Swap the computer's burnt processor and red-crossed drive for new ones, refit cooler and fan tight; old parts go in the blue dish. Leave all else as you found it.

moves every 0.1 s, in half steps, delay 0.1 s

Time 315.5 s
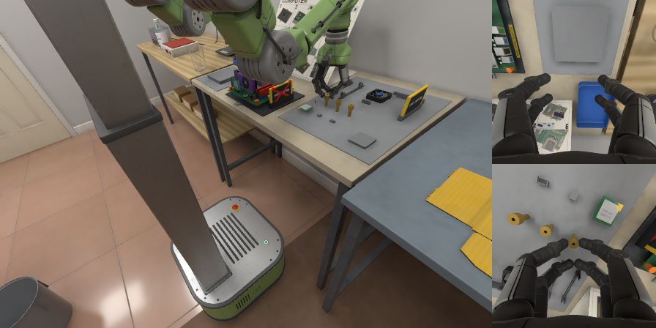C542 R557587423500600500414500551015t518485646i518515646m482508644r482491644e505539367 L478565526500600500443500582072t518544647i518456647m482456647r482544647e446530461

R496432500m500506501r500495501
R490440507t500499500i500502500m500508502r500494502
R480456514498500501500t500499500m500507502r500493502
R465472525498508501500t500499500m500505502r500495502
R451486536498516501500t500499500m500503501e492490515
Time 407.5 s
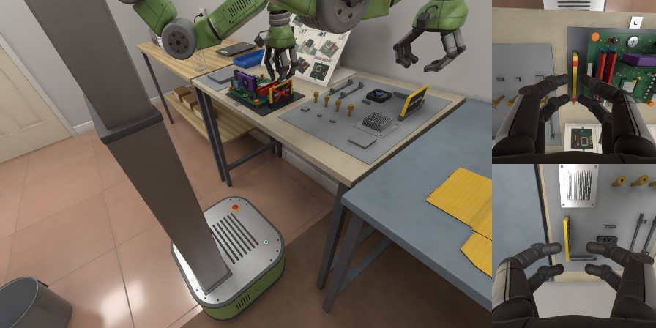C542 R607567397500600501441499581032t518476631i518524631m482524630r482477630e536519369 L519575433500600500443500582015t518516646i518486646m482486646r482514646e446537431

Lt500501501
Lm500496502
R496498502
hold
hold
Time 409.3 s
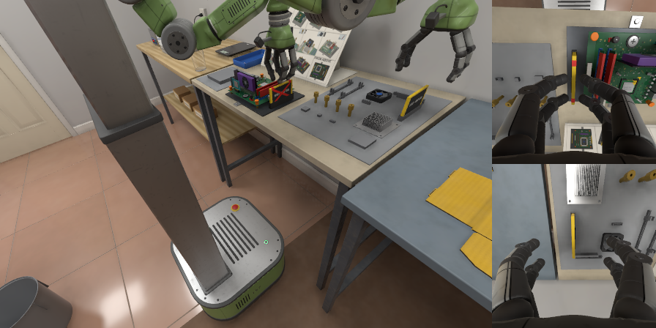C542 R609567396500600501441500581113t519434648i518563648m482563648r482437648e537518369 L519575433500600500443500582016t518516646i518484646m482484647r482516647e445538431

hold
Rm500502500
L497508499
L497526499
L497536499
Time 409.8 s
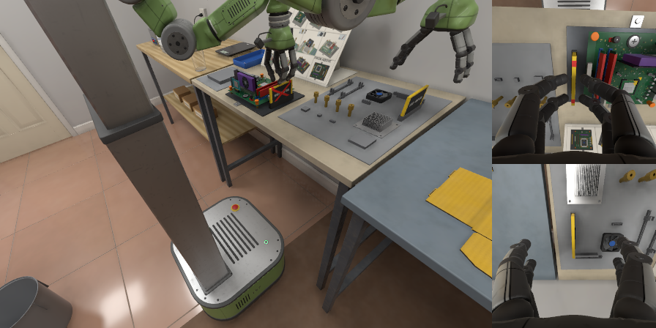C542 R609567396500600501441500581126t519426647i518574647m482574646r482426646e537518369 L519577433500600500443500582016t518516646i518484647m482484647r482516647e445538431

L497536499
L497526499
L497512499
hold
hold
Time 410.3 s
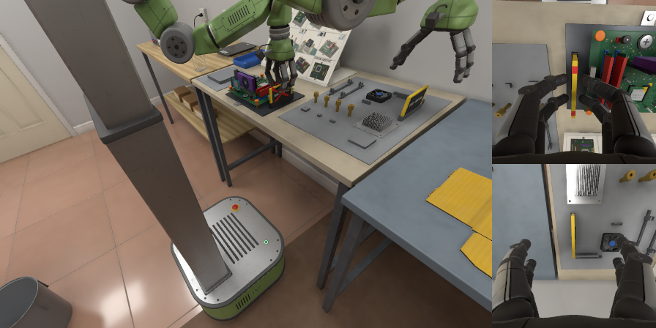C542 R609567396500600501441500581126t519426647i518574647m482574647r482426646e537518369 L519584433500600500443500582016t518516646i518484647m482484647r482516647e444540431

Lt500497500i500503500m500503500r500497500
Lt500495500i500505500m500505500r500495500
Li500505500m500506500r500495500
Lt500495500i500505500m500506500r500495500
Lt500495500i500505500m500506500r500495500
Lt500501500i500505500m500501500r500495500
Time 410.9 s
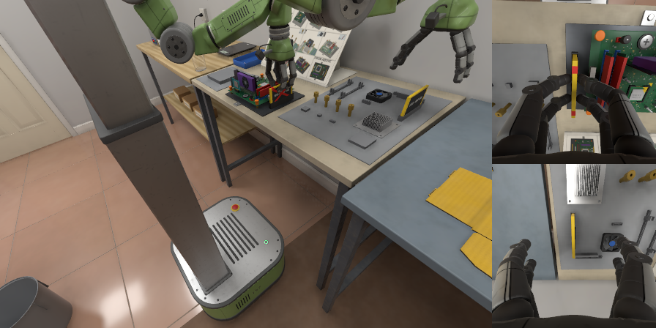C542 R609567396500600501441500581126t519426647i518574647m482574647r482426646e537518369 L519583433500600500443500582006t518511647i518489647m482489647r482511647e443540431

Lt500495497i500509496m500510495r500491496
Lt500484491i500523487m500525486r500477487
Lt500474485i500534477m500536476r500466476
Lt500473484i500535475m500537474r500464474
Li500535476r500464476
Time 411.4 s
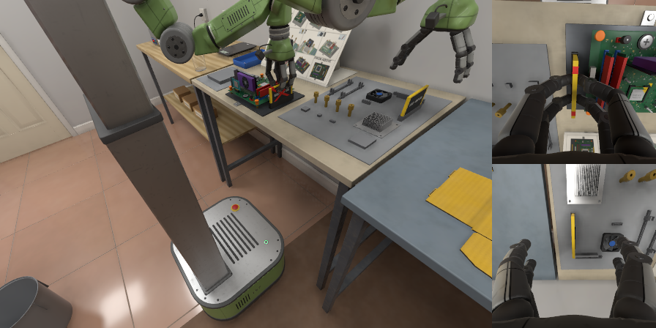C542 R609567396500600501441500581126t519426647i518574647m482574647r482426646e537518369 L519584433500600500443500582001t518509646i518492646m482492646r482509646e443540431

Lt500475485r500465476
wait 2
Rt500505500i500496500m500495500r500505500 L498486501
Rt500504501i500494502m500494502r500506502 L498472501
Rt500501500i500499500m500499500r500502500 L498466501
Rt500503499i500497499m500497499r500504499 L497466499
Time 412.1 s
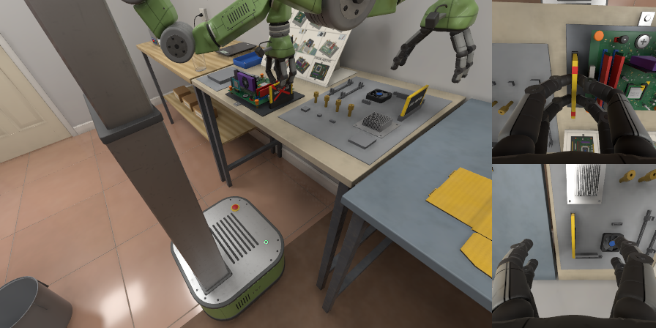C542 R609567396500600501441500581125t519430647i518570647m482570647r482430647e537518369 L519581433500600500443500582000t518508646i518492646m482492646r482508646e444539431

Rt500503499r500503499 L497462499
Rt500506499i500497499m500495499r500504499 L498454501
Rt500504500i500495500m500496500r500505500 L498442501
Rt500506500i500495500m500495500r500505500 L497434504
Rt500503500i500495500m500495500r500505500 L492442511
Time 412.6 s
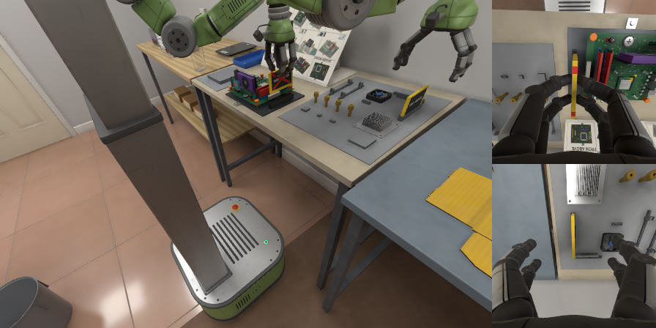C542 R609567396500600501441500581114t519435646i518565647m482565647r482436646e537518369 L519569433501600500443500582000t518508646i518492646m482492646r482508646e446535431

Rt500504500i500495500m500495500r500505500 L486458522501502502500
Rt500502500i500495500m500495500r500505500 L479474539500510500500
Rt500504500i500495500m500495500r500506500 L472486553500520500500
Ri500495500m500495500r500505500 L463494573500532500500
Rt500505500i500495500m500495500r500506500 L455498588500538500500
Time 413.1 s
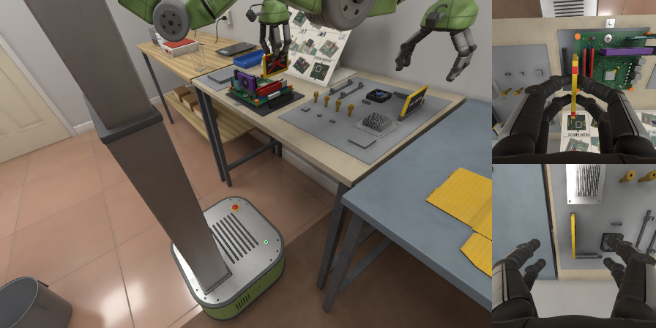C542 R609567396500600501441500581100t519441647i518557646m482557647r482444646e537518369 L515560441500600500449500586000t518508646i518492646m482492646r482508646e443525432

Rt500503500i500495500m500495500 L450500596502542499500
Rt500505500i500495500m500495500r500506500 L449500599503544501500
Rt500503500i500494500m500495500 L449498599503546501500
Rt500505500i500494500m500495500r500506500 L450500601503546501500
Ri500495500m500495500 L453500602503544501500
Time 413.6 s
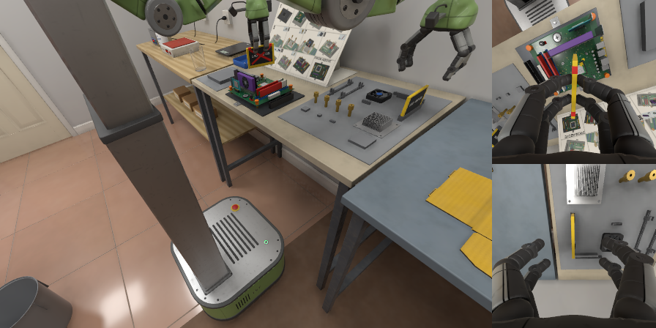C542 R609567396500600501441500581086t519448646i518549646m482550646r482452646e537518369 L502559466500600499485501599000t518508646i518492646m482492646r482508646e437521434

Rt500506500i500495500m500495500r500505500 L456500605503544501500
Rt500503500i500495500m500495500r500504500 L459502606503544501500
Rt500505500i500495500m500495500r500505500 L462502606503544501500
Rt500508500i500495500m500495500r500504500 L464502606502546499500
R497500499t500502500i500495500m500495500r500506500 L464502606502546499500
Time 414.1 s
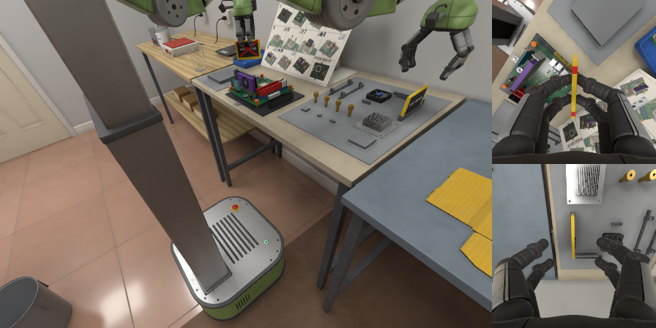C542 R609567396500600501441500581071t519454646i518542646m482542646r482459646e537518369 L491560493500600499525501597000t518508646i518492646m482492646r482508646e440517440

R497502499t500501500i500498500m500498500r500502500 L464502606503544501500
R497506499t500505500i500495500m500495500r500505500 L466500607503544501500
R499506498t500505500i500495500m500495500r500504500 L466500607504546498500
R499506498t500506500i500495500m500495500r500505500 L466502607504544498500
R497506499t500505500i500495500m500495500r500505500 L468502606503544501500
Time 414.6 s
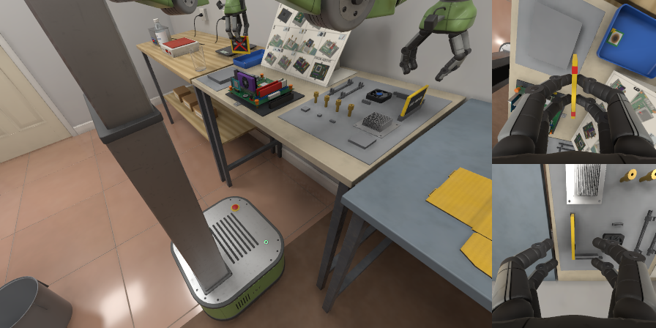C542 R609568396500600501441500581057t519462647i518535646m482536646r482465646e537518369 L482561521500600499562501578000t518508646i518492646m482492646r482508646e445513456

R497508499t500505500i500495500m500495500r500505500 L474502600504540500500
R499508498t500505500i500495500m500495500r500505500 L492504592506528495500
R499508498t500505500i500495500m500495500r500505500 L512506583509514491500
R499508498498500501500t500505500i500495500m500495500r500505500 L536510572512506488500
R499508498t500505500i500495500m500495500r500505500 L554512563513500485500
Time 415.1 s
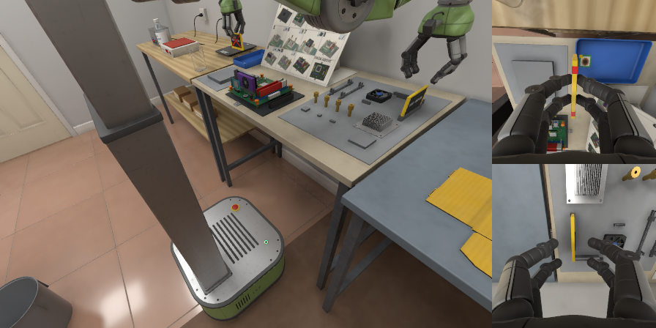C542 R609570396500600500441500581043t519470647i518528646m482529647r482472646e537519369 L478563547502600501582498557000t518508646i518492646m482492646r482508646e448508474

R499508498t500505500i500495500m500495500r500505500 L568514556512500483500
R496508497t500505500i500495500m500495500r500505500 L576516553512500483500
R496508497t500505500i500495500m500495500r500505500 L575516546513498485500i500536475m500536475
R498508496t500505500i500495500m500495500r500505500 L569512543513498485500
R499508498t500505500i500495500m500495500r500505500 L554510534511500486500
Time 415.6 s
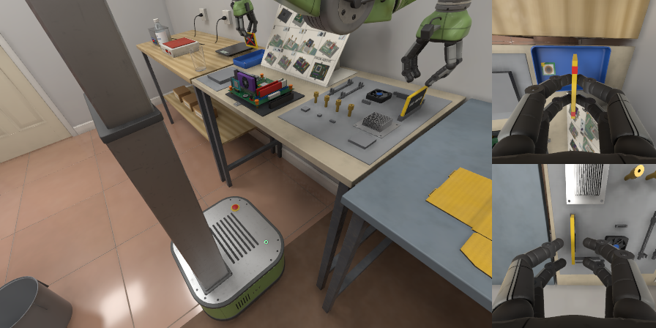C542 R609573396500600500441500581027t519478647i518521646m482521647r482479646e537520369 L495568562515598509581483555000t518508646i518492646m482492646r482508646e455506485

R499506498t500501500i500499500m500499500r500501500 L540506523508500489500
Rt500504499i500494498m500494498r500506498 L522500509
R498500496t500502500i500499500m500498500r500501500
Rt500503499i500497499m500496499r500503499
Rt500505498i500493498m500493498r500507498 L501498497
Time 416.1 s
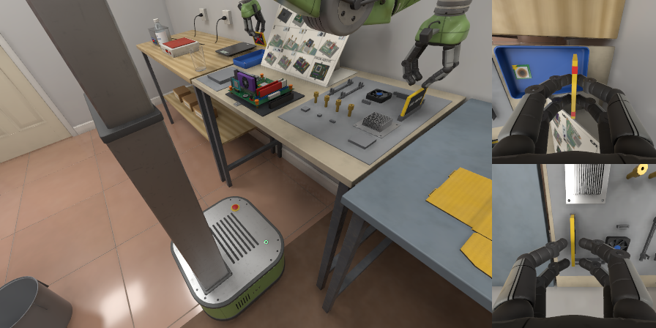C542 R609575396500600500441500581015t519484646i518515646m482515646r482486646e537520369 L504570568521597514580475555000t518508646i518492646m482492646r482508646e458505489

Rt500500501i500501501m500501501r500499501
hold
hold
Rt500499500
R498498496 L498496496
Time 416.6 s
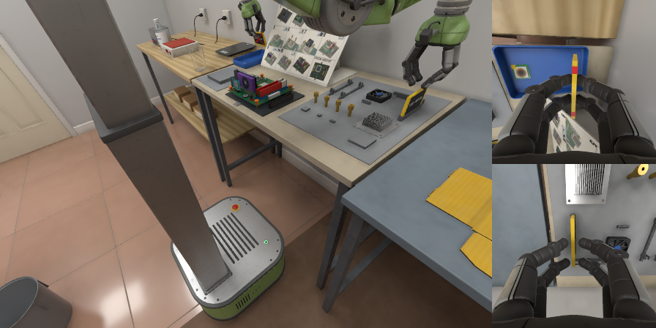C542 R609575396500600500441500581015t519484647i518515647m482515647r482485647e537520369 L504570568521597515580474554000t518508646i518492646m482492646r482508646e458505489

L499496494
hold
hold
hold
hold
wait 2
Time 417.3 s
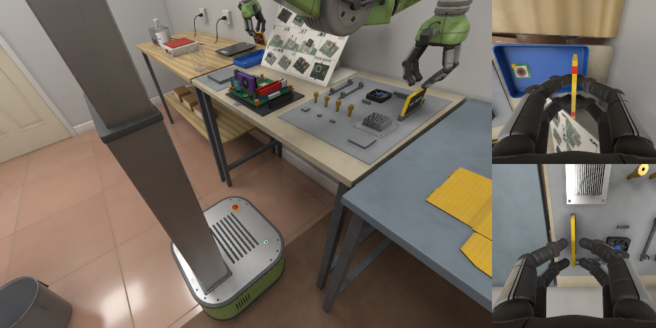C542 R609575396500600500441500581016t519484647i518516647m482516647r482485647e537520369 L505570568521597515580474555000t518508646i518492646m482492646r482508646e458505488

R498498496 L500516500
L504536503
L504546503
L503544501502498499500
L499540498
L498532496
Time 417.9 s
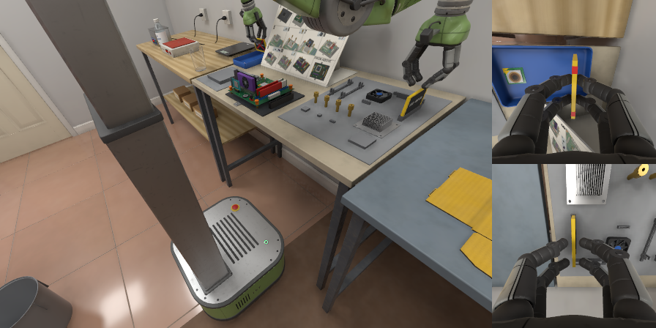C542 R609575395500600500441500581016t519484647i518516647m482516647r482485647e537520369 L506579569521597514580474555000t518508646i518492646m482492646r482508646e459505490

L498514496
L498504496
hold
hold
L498498496
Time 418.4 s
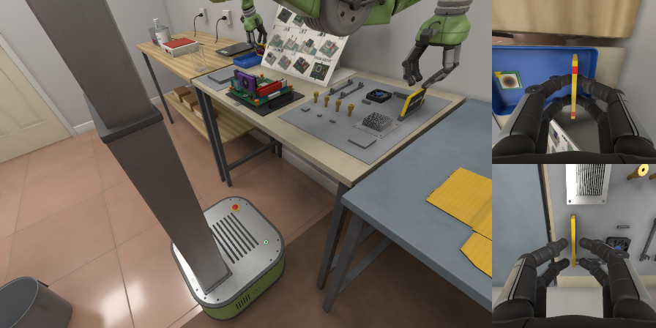C542 R609575395500600500441500581016t519484647i518516647m482516647r482485647e537520369 L506584569521597515579474555000t518508646i518492646m482492646r482508646e459506491

L498500496
L496504497
L496506497
L498504496
hold
L499498498
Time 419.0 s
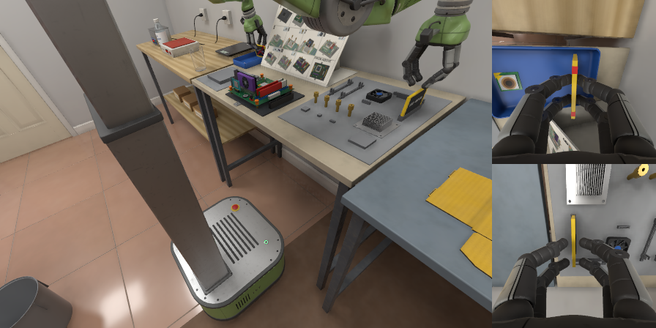C542 R609575395500600500441500581016t519484647i518516647m482516647r482485647e537520369 L505585569521597515579474555000t518508646i518492646m482492646r482508646e459506491

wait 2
L498498496t500481490i500529482m500528484r500472484
Lt500493497i500511495m500511496r500490496
Lt500501500i500499500m500499500r500501500
L497498495t500501500i500499500
Lt500501500i500499500m500499500r500501500
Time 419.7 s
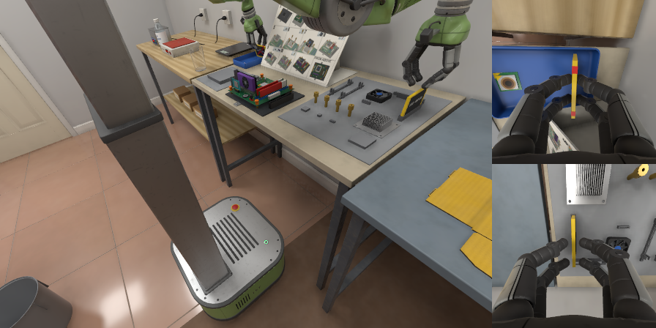C542 R609575395500600500441500581016t519484647i518516647m482516647r482485647e537520369 L505585569521597515579474555003t518510646i518491646m482491647r482510646e460506491

Lt500501499i500499499m500499499
hold
Lr500500499
Lt500503500i500498500m500498500r500503499
L496498497t500502500m500498500
Li500497500m500497500r500503500
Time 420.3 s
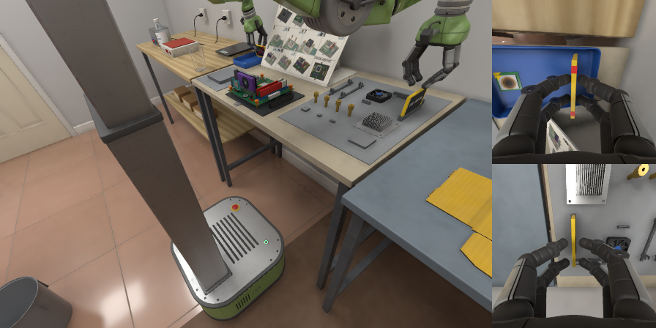C542 R609575395500600500441500581016t519484647i518516647m482516647r482485647e537520369 L505585568521597515579474555009t518513645i518488646m482488646r482512646e459507491

Lt500501501r500503501
Lt500504501i500495501m500496501r500504501
L496500495t500504501r500504501
L492504493t500504500m500496500r500503500
L489510492t500504500i500497500m500496500r500504500e496514497
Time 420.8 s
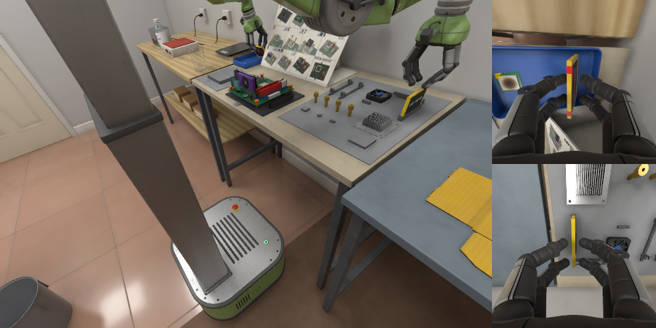C542 R609575395500600500441500581016t519484647i518516647m482516647r482485647e537520369 L505586568521597515579474555019t518517646i518483647m482483647r482517646e459507491

L489514490e496514495
Re504496503 L489516490t500502500i500497500m500497500r500503500e496516495
Re504492503 L489516492t500502500r500502500e496516497
L489518492
L491518491i500499500
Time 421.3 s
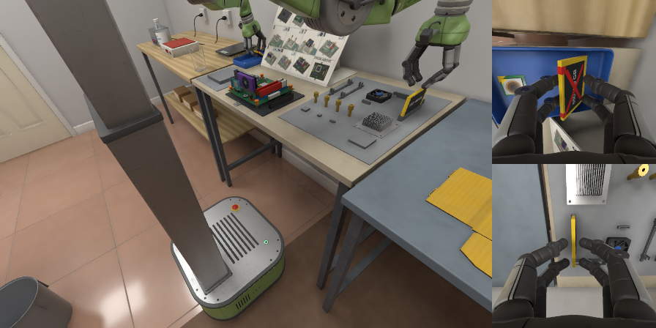C542 R609575395500600500441500581016t519484647i518516647m482516647r482485647e537520369 L502590566521597515579474555027t518521646i518479647m482479647r482521646e457512488

L489512490
L485508487
L482502484
L480498485
L480498485
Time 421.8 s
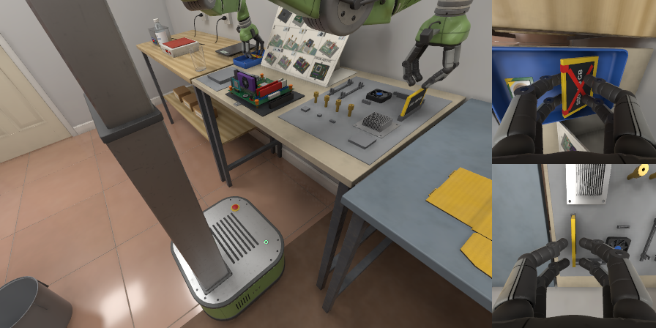C542 R609575395500600500441500581016t519484647i518516647m482516647r482485647e537520369 L499593564521597515579474555028t518522646i518478647m482478647r482521646e455516485

L480498485
L483492488
L486486489
L492470493
L496456495
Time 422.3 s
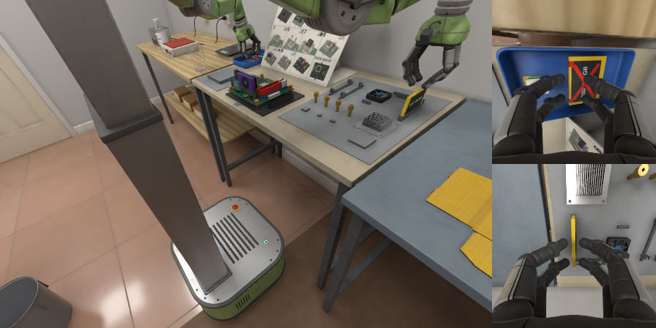C542 R609575395500600500441500581016t519484647i518516647m482516647r482485647e537520369 L494591561521597515579474555028t518522646i518478647m482478647r482521646e452519481

L499452498
L499458498
L499474498
hold
hold
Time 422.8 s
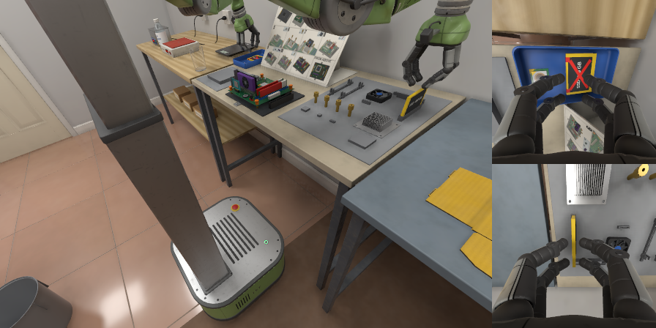C542 R609575395500600500441500581016t519484647i518516647m482516647r482485647e537520369 L494582561521596515579474555028t518522646i518478647m482478647r482521646e451518480

hold
R498512496500502500500
R498526496
R498532496
R498528496
R498526496
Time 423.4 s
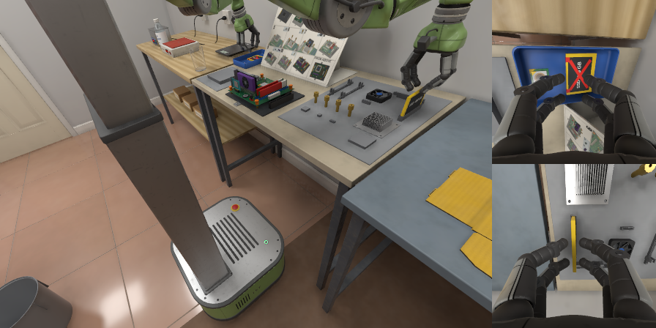C542 R609579395500600499441500581016t519484647i518516647m482516647r482485647e537521369 L494582561521597515579474555028t518522646i518478647m482478647r482521646e451518480

R498522496
R497512499
hold
hold
hold
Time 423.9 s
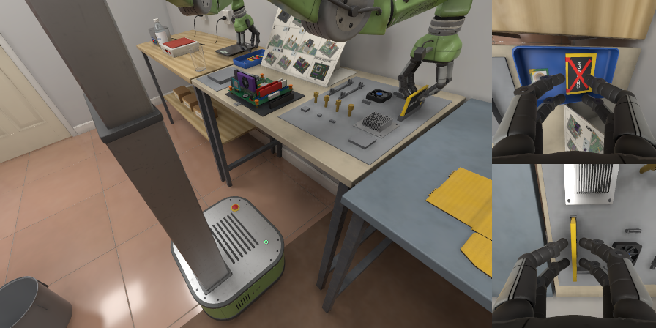C542 R609584395500600500442500581016t519484647i518516647m482516647r482485647e536522368 L494582561521597515579474555028t518522646i518478647m482478647r482521646e451518480

Rt500505500i500495500m500495500r500505500
hold
Rt500505500i500495500m500494500r500505500
Rt500505500i500494500m500494500r500505500
Rt500505500i500495500m500494500r500505500
Rt500504498i500493497m500492497r500507497
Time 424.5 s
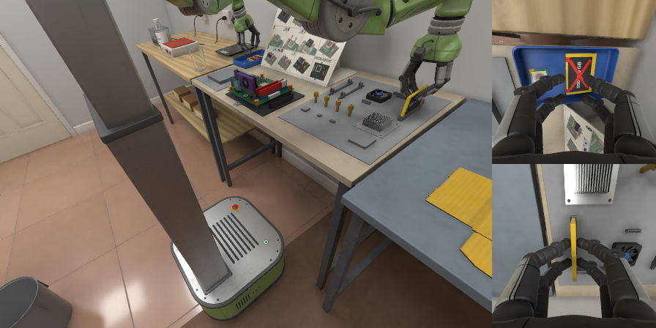C542 R609584395500600500442500581005t519490647i518511647m482510647r482489647e536522368 L494582561521597515579474555028t518522646i518478647m482478647r482521646e451518480

Rt500514492i500478488m500478487r500522488
Rt500524485i500466477m500466476r500534477
Rt500526484i500464475m500463474r500537474
hold
hold
R499484498 L492480493494500507500
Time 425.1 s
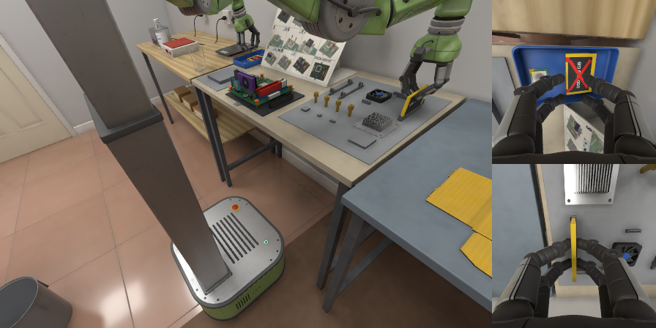C542 R609584395500600500442500581000t519492646i518508646m482508646r482492646e536522368 L494582561521597515579474555028t518522646i518478647m482478647r482521646e451518480

R499472498 L482462486488500517500
R499466498 L471448481483500526500
R498466496 L462446471479496530500
R498458496 L457450469482478522500
R496450500 L457462469488458512500
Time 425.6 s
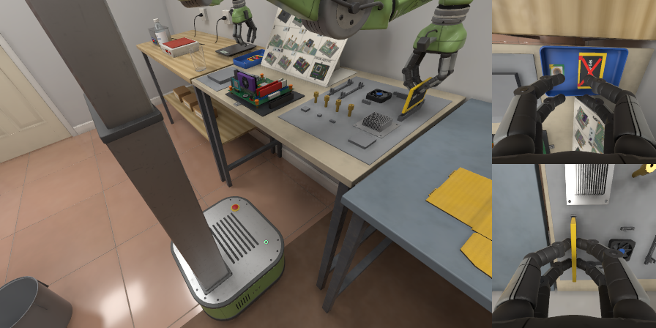C542 R609578395500600500442500581000t519492646i518508646m482508646r482492646e536521368 L489573557506600505581493558028t518522646i518478647m482478647r482522646e454512483

R486450504 L460476472494450505500
R475462507 L467484476496452502500
R460476514 L468488475498452501500
R443488520 L471488472498448501500
R422496528 L470488461498438501500
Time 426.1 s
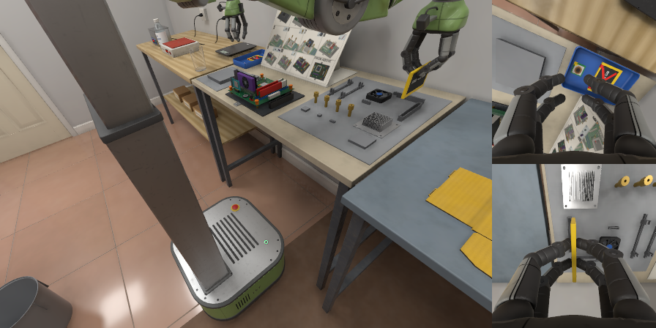C542 R604567397500600500442500581000t519492646i518508646m482508646r482492646e533520369 L479567550500600500552499586028t518522646i518478647m482478647r482522646e450513479

R410500534 L473488451498430501500
R401500538501502502500 L483490444500426500500
R394500539 L493492439498424501500
R394500539 L504494438498424501500
R395502540 L509496440498426501500
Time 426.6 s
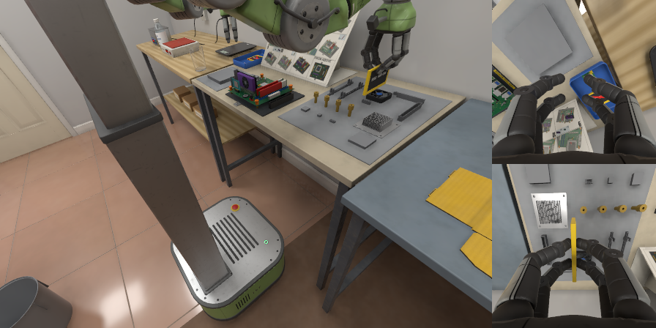C542 R580567406501600500442500582000t519492646i518508646m482508646r482492646e516525367 L474564538501600501491499600028t518522646i518478647m482478647r482522646e446519468

R395502540 L509496449498436501500
R395502540e450506488 L507498459498450501500
R395500540e453498485 L504498476498470501500e499506489
R395500540501502502500
R395500540
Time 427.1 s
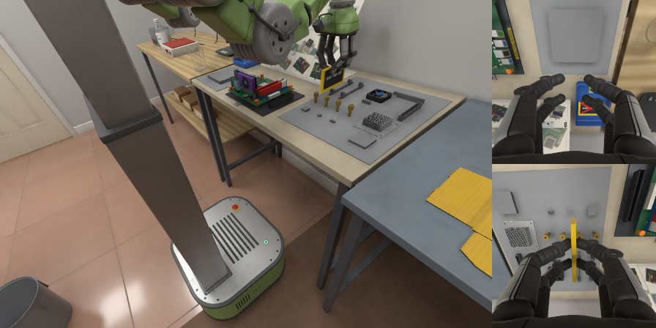C542 R553567417501600500442501582000t519492646i518508646m482508646r482492646e502528364 L476563526500600500443500582028t518522646i518478647m482478647r482522646e445523459

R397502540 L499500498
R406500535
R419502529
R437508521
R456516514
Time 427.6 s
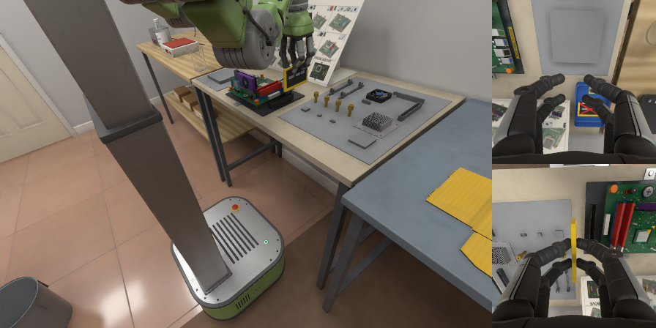C542 R528567427501600500443501582000t519492646i518508646m482508646r482492646e495529362 L476563527500600500443500582028t518522646i518478647m482478647r482522646e445523460

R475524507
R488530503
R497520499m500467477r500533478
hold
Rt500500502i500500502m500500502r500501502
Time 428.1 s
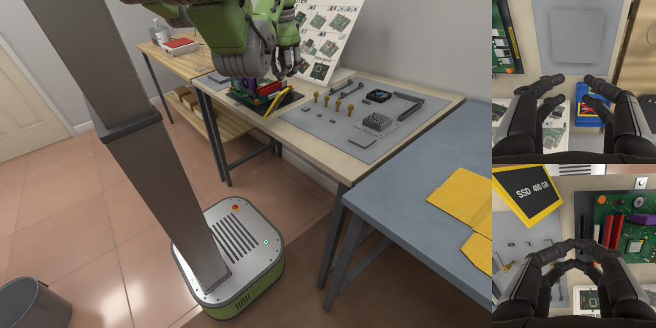C542 R522573429500600500443500582000t519495644i518504644m482504645r482495644e494533361 L476563527500600500443500582028t518522646i518478647m482478647r482522646e445523460

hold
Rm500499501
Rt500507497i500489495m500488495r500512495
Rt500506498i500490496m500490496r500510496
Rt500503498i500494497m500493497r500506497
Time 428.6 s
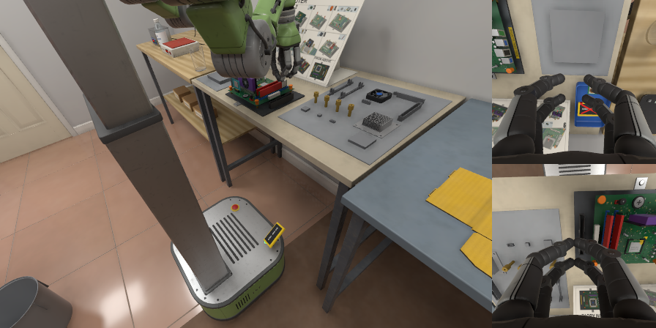C542 R522573429500600500443500582000t519494647i518506647m482506647r482494647e494533361 L476563527500600500443500582028t518522646i518478647m482478647r482522646e445523460

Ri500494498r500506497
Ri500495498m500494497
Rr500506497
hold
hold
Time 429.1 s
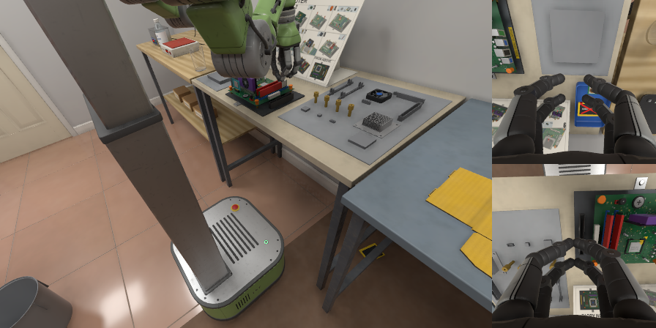C542 R522573429500600500443500582000t519493646i518506647m482506647r482494647e494533361 L476563527500600500443500582028t518522646i518478647m482478647r482522646e445523460

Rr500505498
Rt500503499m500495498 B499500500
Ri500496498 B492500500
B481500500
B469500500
